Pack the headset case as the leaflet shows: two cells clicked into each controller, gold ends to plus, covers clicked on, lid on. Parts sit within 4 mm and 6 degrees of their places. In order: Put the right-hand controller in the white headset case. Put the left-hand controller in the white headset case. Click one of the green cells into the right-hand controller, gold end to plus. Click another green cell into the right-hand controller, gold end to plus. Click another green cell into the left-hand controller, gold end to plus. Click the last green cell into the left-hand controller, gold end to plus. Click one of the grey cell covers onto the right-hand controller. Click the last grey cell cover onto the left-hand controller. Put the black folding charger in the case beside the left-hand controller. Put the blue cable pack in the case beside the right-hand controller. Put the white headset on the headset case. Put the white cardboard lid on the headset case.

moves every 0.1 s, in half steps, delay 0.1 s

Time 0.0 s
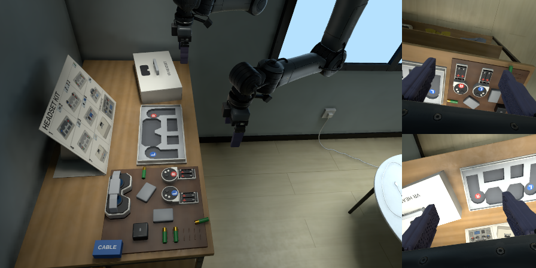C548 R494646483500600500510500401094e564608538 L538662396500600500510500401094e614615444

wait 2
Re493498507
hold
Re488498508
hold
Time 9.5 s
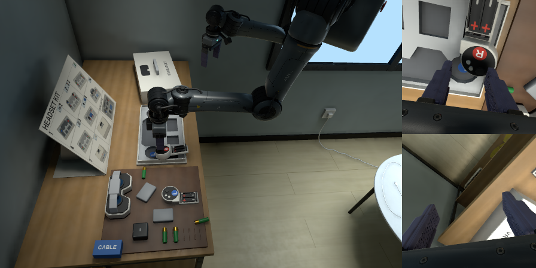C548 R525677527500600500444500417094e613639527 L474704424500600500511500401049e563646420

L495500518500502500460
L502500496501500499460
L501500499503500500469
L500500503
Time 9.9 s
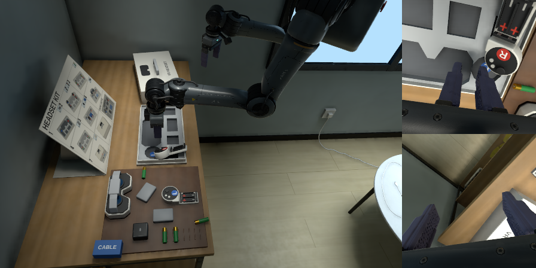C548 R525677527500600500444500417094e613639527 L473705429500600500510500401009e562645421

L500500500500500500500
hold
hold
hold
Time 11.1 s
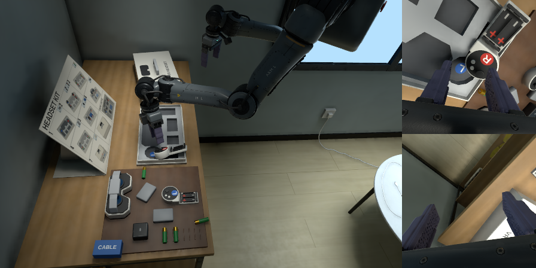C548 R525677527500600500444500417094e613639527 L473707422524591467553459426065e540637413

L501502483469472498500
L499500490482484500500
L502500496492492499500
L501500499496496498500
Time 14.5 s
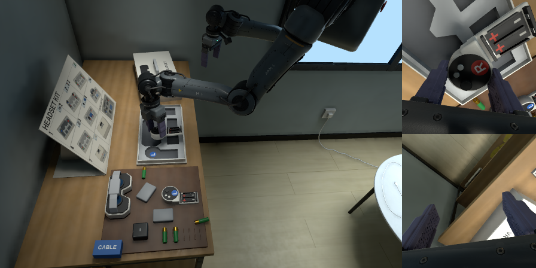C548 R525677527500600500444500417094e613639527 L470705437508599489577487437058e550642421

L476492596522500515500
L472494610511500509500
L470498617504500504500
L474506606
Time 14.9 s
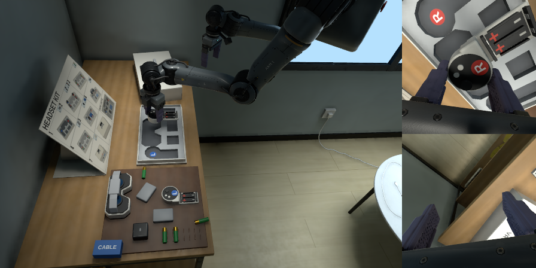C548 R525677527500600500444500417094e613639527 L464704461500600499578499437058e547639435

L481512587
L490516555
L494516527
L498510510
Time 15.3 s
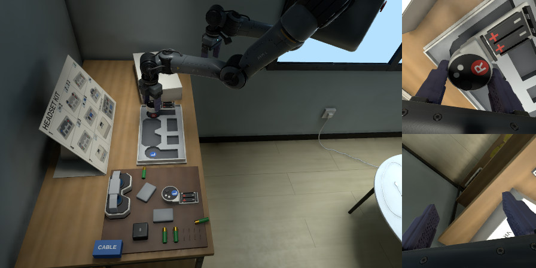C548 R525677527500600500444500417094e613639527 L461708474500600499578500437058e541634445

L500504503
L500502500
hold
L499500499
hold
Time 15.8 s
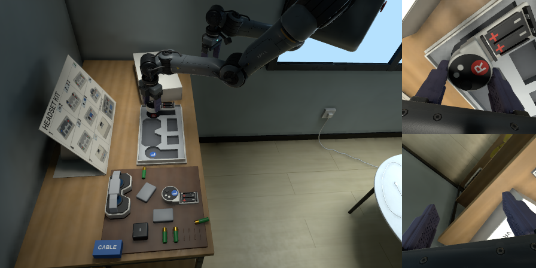C548 R525677527500600500444500417094e613639527 L461708475500600500578500437058e541633445

L500502500
L500516500
L499530501501498499500
L500536503
L501534501501500501500
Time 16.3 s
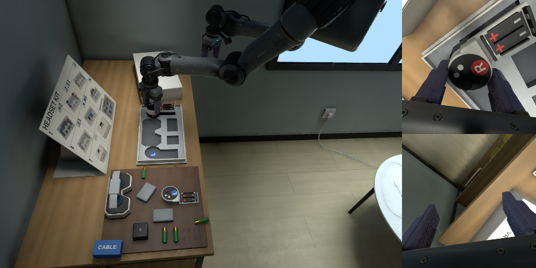C548 R525677527500600500444500417094e613639527 L461713475501600500578500438058e540632447

L501528499
L500522500
L499510501
hold
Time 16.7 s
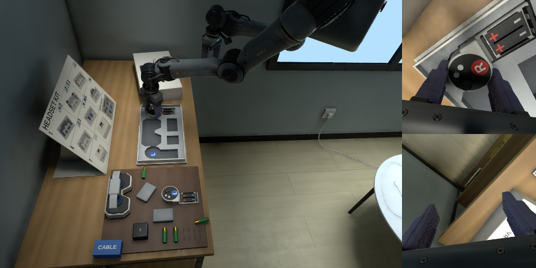C548 R525677527500600500444500417094e613639527 L461719475500600500578500438058e539631448

L501502499
hold
L501502499500500500510
L501502499500500500505
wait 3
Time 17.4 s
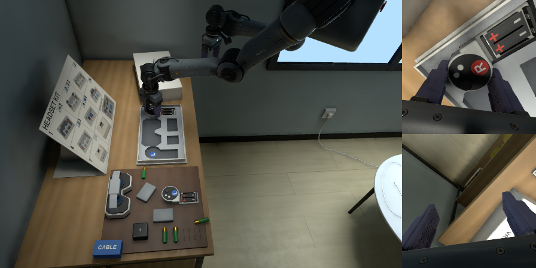C548 R525677527500600500444500417094e613639527 L461719475500600500578500437068e539631448

hold
hold
hold
L500484500
L500464497
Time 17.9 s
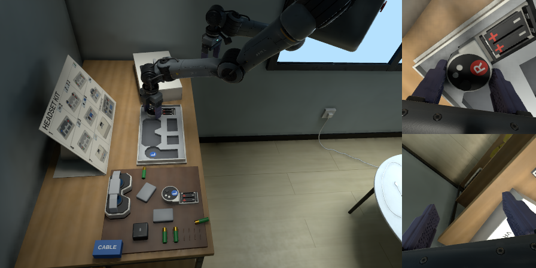C548 R525677527500600500444500417094e613639527 L461719475500600500578500437063e539631447

L504448475500506500500
L512440444499512499500
L522454411499518499500
L530472386500524500508
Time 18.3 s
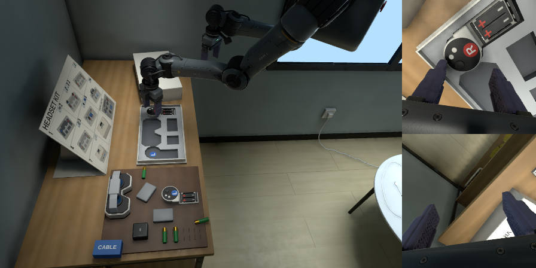C548 R525677527500600500444500417094e613639527 L463707466500600500574500433063e547638437

L532488373500526500500
L531496369500528500500
L531500369499528499500
L532502370499528499500
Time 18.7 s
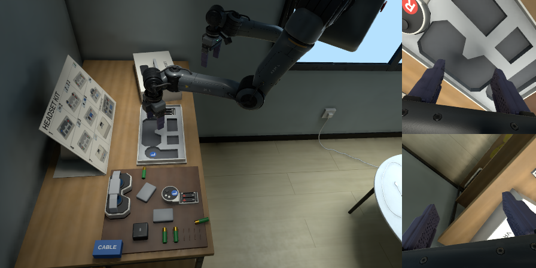C548 R525677527500600500444500417094e613639527 L470704439499600501559501419071e559645423

L530502371500526500500
L530502371500526500500
L530500371499528499500
L530500371497526500500
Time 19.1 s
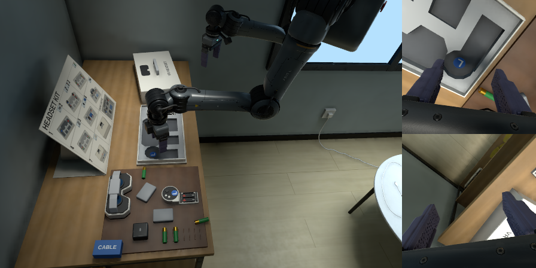C548 R525677527500600500444500417094e613639527 L477705410500600501540501408071e567646417

L529500373499526501500
L532504376500526500500
L528508387500524500500
L523510402499520499500
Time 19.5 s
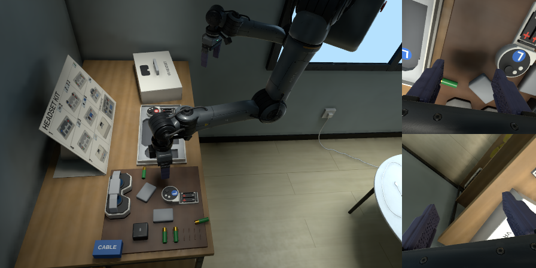C548 R525677527500600500444500417094e613639527 L484705381500600501520501402071e567646414

L515512433497514500500
L508514464499508501500
L504510486
L502506496
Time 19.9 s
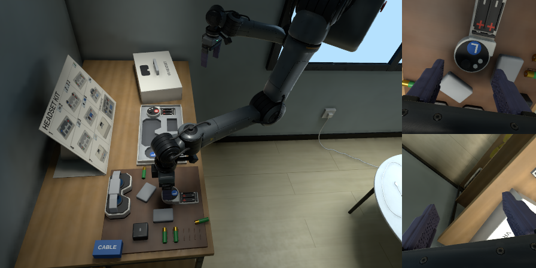C548 R525677527500600500444500417094e613639527 L487708369500600501511501401071e566646412

hold
hold
hold
L499510501
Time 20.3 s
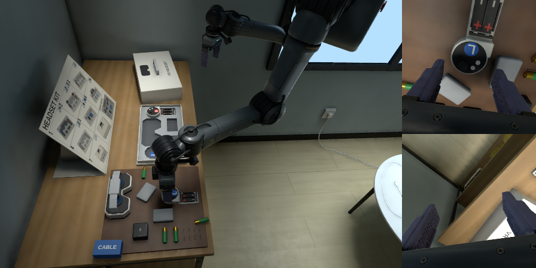C548 R525677527500600500444500417094e613639527 L487708368500600500511500401071e566646412

L500522503
L501534501
L501540501500498500500
L500534500
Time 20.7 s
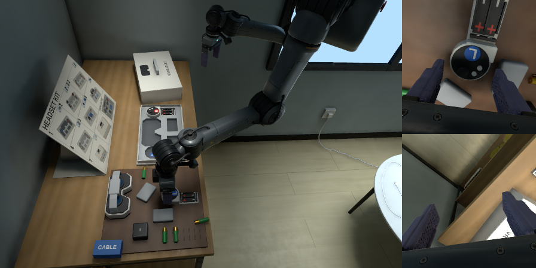C548 R525677527500600500444500417094e613639527 L487715369500600500512500401071e565646412

L500520500500500500460
L500508500500502500460
L500502500500502500460
L500500500500502500460
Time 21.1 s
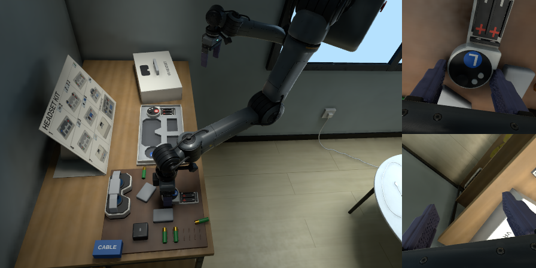C548 R525677527500600500444500417094e613639527 L487718369500600500511500401059e565646411

L500500500500500500490
L500500500500500500490
L500500500500500500490
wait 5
L499484501
L497464508
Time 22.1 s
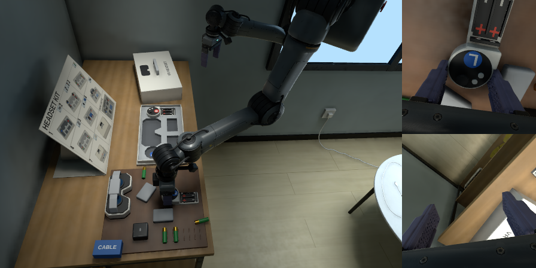C548 R525677527500600500444500417094e613639527 L487718369500600500511500401059e565646411

L485450535
L472444565
L458456594
L449476612
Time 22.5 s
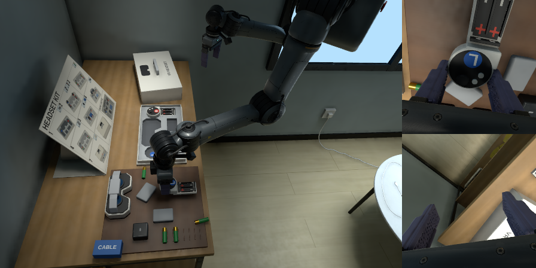C548 R525677527500600500444500417094e613639527 L482707379500600500511500401059e566646414

L449490620
L448498619
L452506609
L459510592
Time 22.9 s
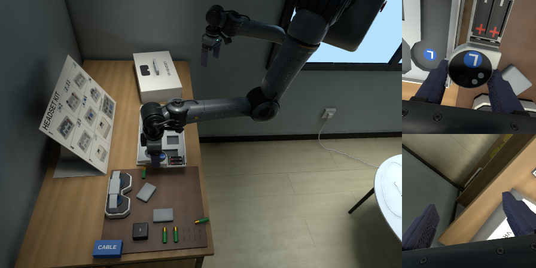C548 R525677527500600500444500417094e613639527 L471705405500600500511500401059e559645417

L474512564
L485512535
L494508514
L498506504
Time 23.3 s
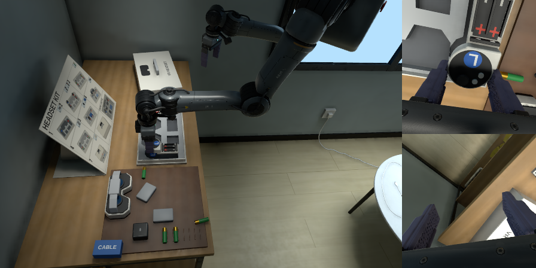C548 R525677527500600500444500417094e613639527 L466708418500600500511500401059e555644420

hold
hold
hold
L500516500
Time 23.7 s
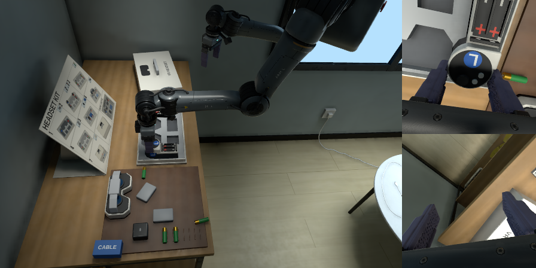C548 R525677527500600500444500417094e613639527 L465708418500600500511500401059e555644420

L500534500
L500536500
L497532500
L499528499
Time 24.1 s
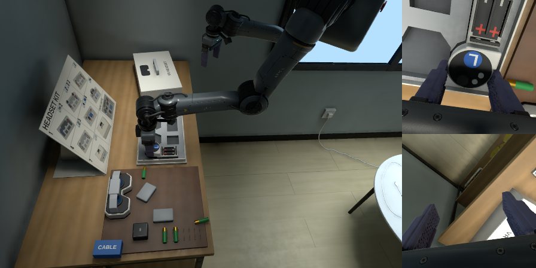C548 R525677527500600500444500417094e613639527 L465716418500600500511500401059e554643421

L500522500
L501512501
L500502500
hold
hold
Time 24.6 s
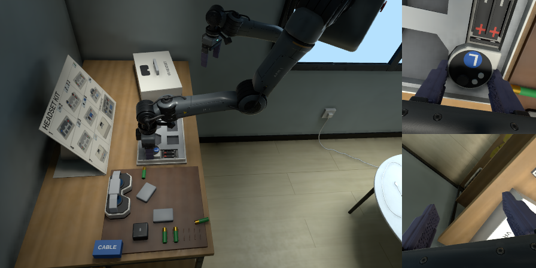C548 R525677527500600500444500417094e613639527 L465719418500600500511500401059e553643421

L500502500500500500510
L500502500500500500505
hold
hold
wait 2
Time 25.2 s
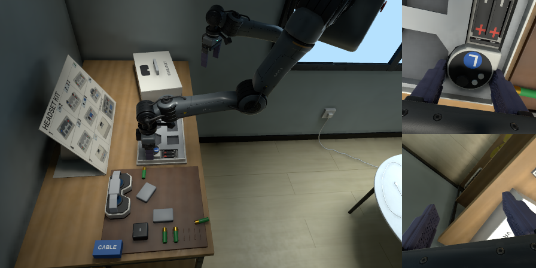C548 R525677527500600500444500417094e613639527 L465719418500600500511500401064e553643421

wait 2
L500484500
L500468497500502500500
L499460490500518500500
L498460480500538500462
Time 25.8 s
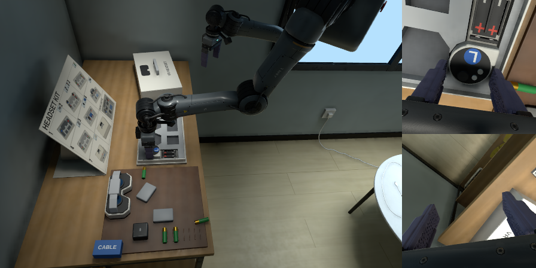C548 R525677527500600500444500417094e613639527 L465714418500600500508500400064e555643420

L495472464500562500500
L494488454499582499500
L495496449499590499500
L495500449500594500500
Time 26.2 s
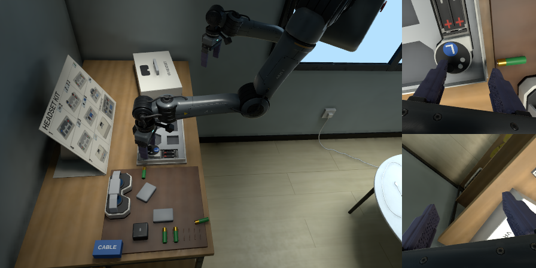C548 R525677527500600500444500417094e613639527 L464709409500600500457500410047e553643415

L495500449500596500500
L493500450500592500500
L493506456501582499500
L494512463501570499500
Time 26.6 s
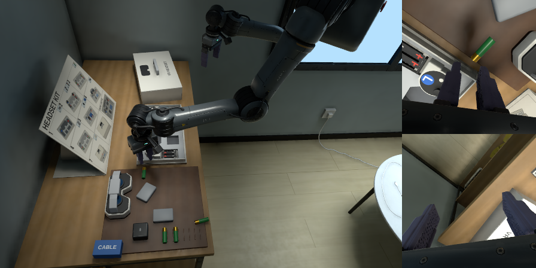C548 R525677527500600500444500417094e613639527 L463710398500600499408500460026e549641408

L497518476501546501500
L499520487501524501500
L502514496500510500500
L499506499
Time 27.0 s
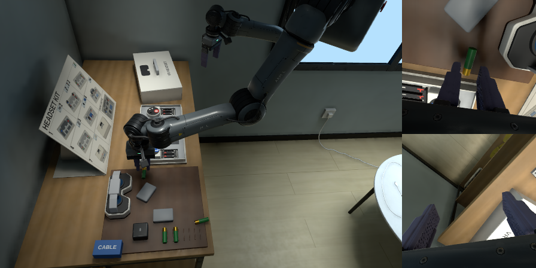C548 R525677527500600500444500417094e613639527 L462714393500600500400500491026e547639404

hold
hold
hold
L500518500
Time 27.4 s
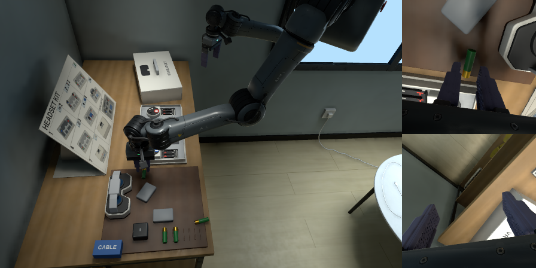C548 R525677527500600500444500417094e613639527 L462714393500600500400500491026e547639404

L500534500500502500500
L503534500
L500526500500500500474
L500516500500502500500
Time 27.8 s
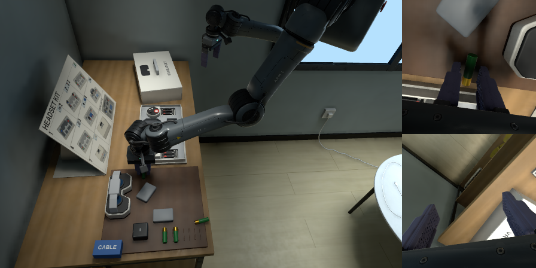C548 R525677527500600500444500417094e613639527 L462721393500600500400500492026e545638402

hold
hold
hold
hold
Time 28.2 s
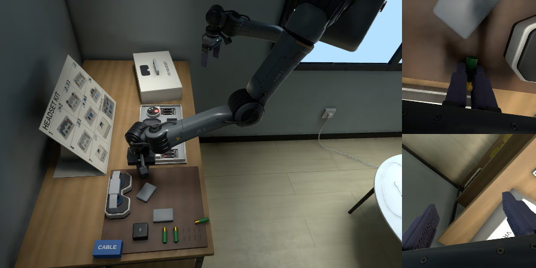C548 R525677527500600500444500417094e613639527 L462722393500600500400500493013e545638401

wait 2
L500484500
L501464504500498500500
L504446523500488500500
L507438547500476500500
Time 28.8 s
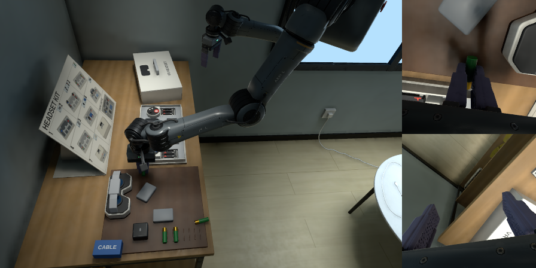C548 R525677527500600500444500417094e613639527 L463714395500600500401500489013e548640405

L515454583500458500500
L519478612500442497500
L522492627500436497500
L521498629500436500500
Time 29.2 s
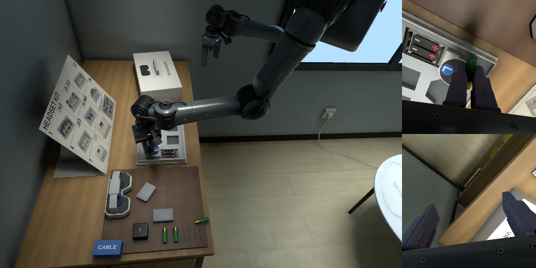C548 R525677527500600500444500417094e613639527 L466707418500600500413500451013e555644417

L522500627500434500500
L522500627500434500500
L521500629501436501500
L519500627501436501500
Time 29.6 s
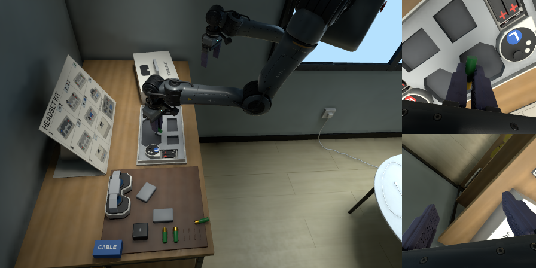C548 R525677527500600500444500417094e613639527 L471707446500600500448500415013e559645424

L521500626500434500500
L521500623500436500500
L519504612501442499500
L516510593501452499500
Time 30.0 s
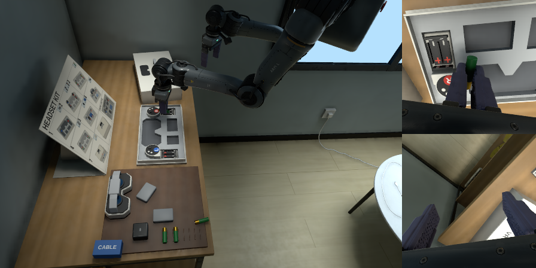C548 R525677527500600500444500417094e613639527 L476708473500600500494500400013e556643433

L511514560500468500500
L507514532500484500500
L502510511500494500500
L501506504
